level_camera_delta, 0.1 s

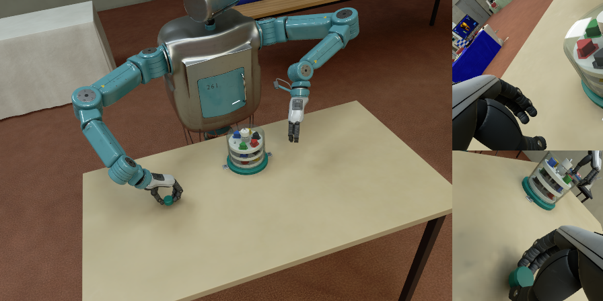R -294 916 870, 0 100 0, 92 0 39, 26, tips 15 25 124, 23 66 125, 6 66 125. L 158 830 1055, 0 100 0, 17 0 99, 29, tips 15 -24 124, 24 -69 125, 7 -69 125. Base. Camera 941, -7 64 77, 99 10 0

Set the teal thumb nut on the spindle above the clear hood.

R519469513500490500485t502526492i498488496m500488495 L500500500500500500501t500500500i500500500m500500500 B500500500
